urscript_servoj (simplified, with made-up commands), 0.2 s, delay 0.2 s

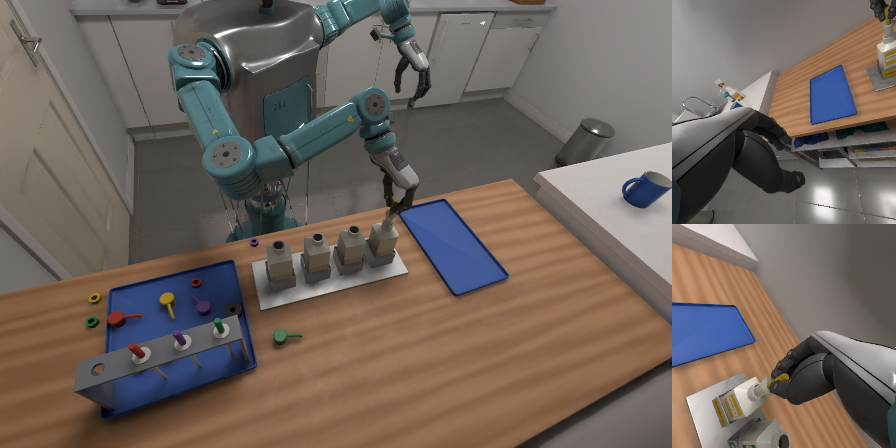R joints 85 32 -67 101 44 -97 68, 576 -153 212, 3 -2 -100, 98 -18 4, 2, tips 16 37 124, 24 55 126, 7 54 125. L joints 143 66 -114 140 80 -77 73, 401 238 278, 0 0 -100, -100 1 0, 46, tips 15 -16 124, 23 -77 125, 6 -77 126. Torso joints 308. Base. Camera 719 -676 710, -32 59 -75, 82 57 10
right: servoj([1.4758, 0.5535, -1.1609, 1.7684, 0.7696, -1.6879, 1.1809])
right: rq_move(250)
right: set_thumb([0.016, 0.037, 0.124])
right: set_index([0.024, 0.055, 0.126])
right: set_middle([0.007, 0.054, 0.125])
left: servoj([2.4961, 1.1571, -1.9843, 2.4358, 1.4022, -1.3392, 1.2799])
left: rq_move(134)
left: set_thumb([0.015, -0.016, 0.124])
left: set_index([0.023, -0.077, 0.125])
left: set_middle([0.006, -0.077, 0.126])
set_torso([0.308])
set_base([0.000, 0.000, 0.0000])

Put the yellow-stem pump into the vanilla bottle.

right: servoj([1.4156, 0.5625, -1.1837, 1.7753, 0.7182, -1.6414, 1.2004])
right: rq_move(255)
right: set_thumb([0.016, 0.048, 0.121])
right: set_index([0.022, 0.049, 0.124])
right: set_middle([0.006, 0.049, 0.123])
left: servoj([2.4960, 1.1561, -1.9843, 2.4349, 1.4022, -1.3391, 1.2799])
left: rq_move(135)
set_base([0.000, 0.000, 0.0001])
